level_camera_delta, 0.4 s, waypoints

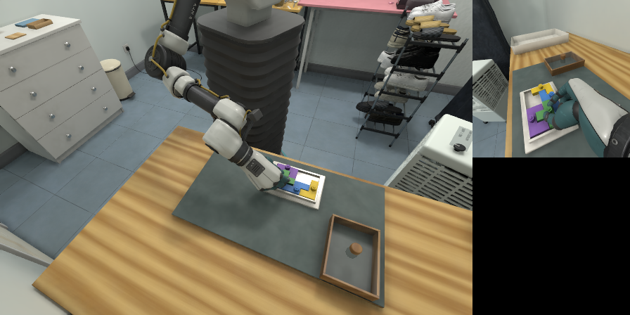R 119 515 371, 59 74 31, 47 0 -88, 4, tips 15 33 124, 16 59 125, 7 44 67, -10 41 60, -21 40 54. Base. Camera 569, -3 76 65, 100 4 0

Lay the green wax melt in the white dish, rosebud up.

R500506500500499500497t501505499i501495499m499500499r500500499l500500500 B500500500
